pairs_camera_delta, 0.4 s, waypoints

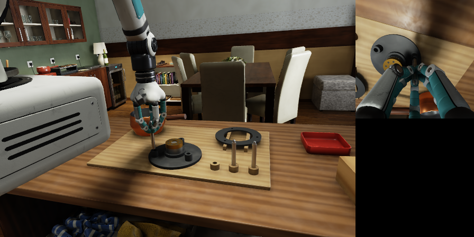R -84 29 763, 7 94 33, -52 -24 82, 6, tips 0 -11 146, 10 -3 147, 7 9 147, -7 9 147, -10 -3 147. Base. Camera 393, -7 -94 -32

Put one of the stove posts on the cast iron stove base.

position x=+1 y=+8 z=+3 rotation rx=-0.1 ry=-0.7 rz=-0.2 grip=-3 thumb thumb_x=+0 thumb_y=+16 thumb_z=-9 index index_x=-22 index_y=+8 index_z=-16 middle middle_x=-13 middle_y=-20 middle_z=-17 ring ring_x=+14 ring_y=-18 ring_z=-15 little little_x=+23 little_y=+7 little_z=-15 | base forward=+0 left=+0 turn_left=+0.0
